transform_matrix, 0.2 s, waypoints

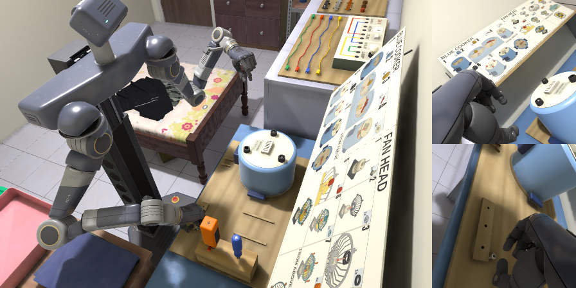R 372 -187 45, 17 -6 -98, 34 94 1, 5, tips 18 33 106, 18 62 108, 6 44 74, -10 40 66, -21 39 59. L 365 359 313, 50 -36 -79, -64 46 -62, 22, tips 15 -21 124, 15 -73 126, 7 -44 74, -10 -40 66, -21 -40 59. Base. Camera 758 -603 1003, -37 60 -71, 90 42 -10
right matrix: -0.923 0.343 0.173 0.372 0.338 0.939 -0.055 -0.187 -0.182 0.007 -0.983 0.045; gripper: 0.005; thumb: 0.018 0.033 0.106; index: 0.018 0.062 0.108; middle: 0.006 0.044 0.074; ring: -0.010 0.040 0.066; little: -0.021 0.039 0.059
left matrix: -0.587 -0.637 0.499 0.365 -0.809 0.464 -0.360 0.359 -0.002 -0.616 -0.788 0.313; gripper: 0.022; thumb: 0.015 -0.021 0.124; index: 0.015 -0.073 0.126; middle: 0.007 -0.044 0.074; ring: -0.010 -0.040 0.066; little: -0.021 -0.040 0.059
base: 0.000 0.000 0.000

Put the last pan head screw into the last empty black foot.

right matrix: -0.890 0.342 0.302 0.374 0.327 0.940 -0.103 -0.186 -0.319 0.007 -0.948 0.037; gripper: 0.006; index: 0.017 0.061 0.108; middle: 0.006 0.043 0.074; ring: -0.010 0.040 0.065; little: -0.021 0.038 0.059
left matrix: -0.587 -0.637 0.500 0.364 -0.809 0.464 -0.360 0.360 -0.002 -0.616 -0.788 0.313; gripper: 0.023; thumb: 0.016 -0.021 0.124; index: 0.016 -0.072 0.126; middle: 0.007 -0.044 0.075; ring: -0.010 -0.040 0.065
